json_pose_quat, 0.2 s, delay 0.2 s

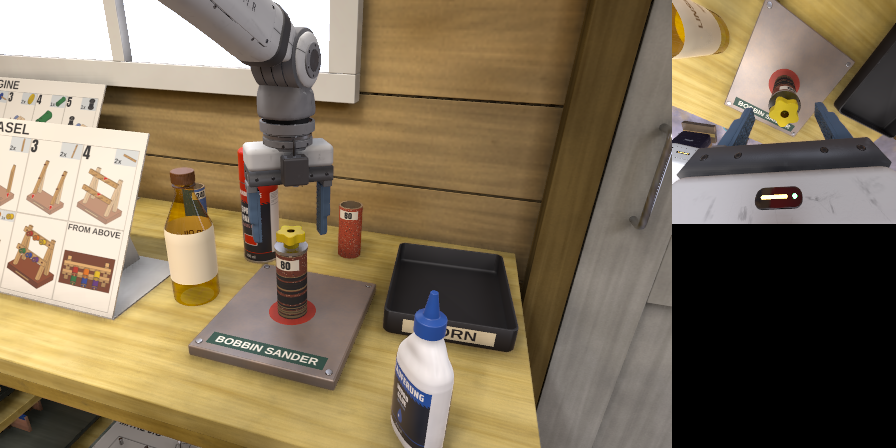R 578 -168 157, 0 -1 -100, 41 -91 0, 81. Camera 25 -279 418, 91 8 -41, 9 -100 2
{"arm": {"position": [0.578, -0.168, 0.157], "rotation": [0.002, 0.978, 0.208, -0.002], "gripper": 0.081}}

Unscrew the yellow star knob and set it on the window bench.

{"arm": {"position": [0.577, -0.167, 0.149], "rotation": [0.002, 0.977, 0.213, -0.003], "gripper": 0.023}}
